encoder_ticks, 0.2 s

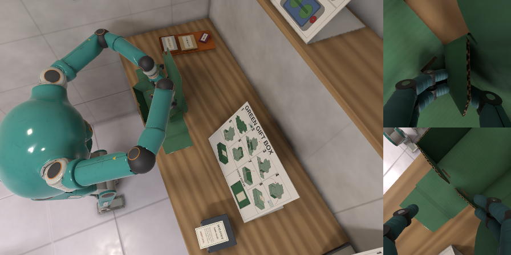R joints 140 52 -93 88 117 -84 13, 530 -55 975, 1 7 -100, 64 76 6, 86, tips 0 -53 146, 12 49 147, -12 51 147. L joints 102 65 -63 105 -103 85 18, 576 168 868, 30 -3 -95, 67 -71 23, 0, tips 0 11 146, 12 -6 145, -12 -3 143. Torso joints 365. Base. Camera 399 -648 1979, 19 43 -88, 94 -35 3
3636,2641,995,3047,3374,1094,2191,86,0,-53,146,12,49,147,-12,51,147,3214,2789,1334,3246,878,3018,2256,0,0,11,146,12,-6,145,-12,-3,143,365,0,0,2048

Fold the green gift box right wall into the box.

3643,2714,942,3087,3374,1097,2363,71,0,-47,146,12,37,147,-12,39,147,3202,2778,1321,3235,866,3010,2254,0,0,-1,141,12,-1,143,-12,-1,144,366,0,0,2048
